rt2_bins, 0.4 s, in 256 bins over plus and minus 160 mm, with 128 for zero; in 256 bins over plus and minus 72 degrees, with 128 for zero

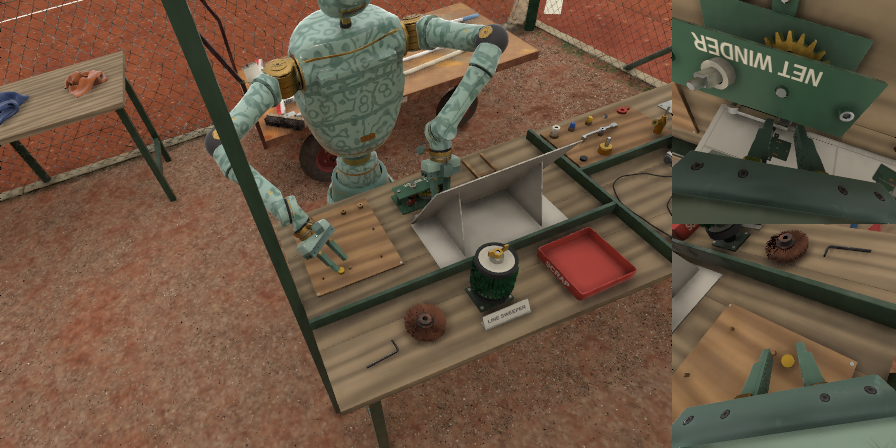R 614 -316 47, 54 40 -74, 60 -80 0, 34. L 526 71 40, 32 -18 -93, 6 98 -17, 29. Base. Camera 1354 -483 1025, -66 16 -73, 39 91 -15

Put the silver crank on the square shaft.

0 128 128 128 128 128 128 177 131 127 110 128 128 128 187 128 128 128
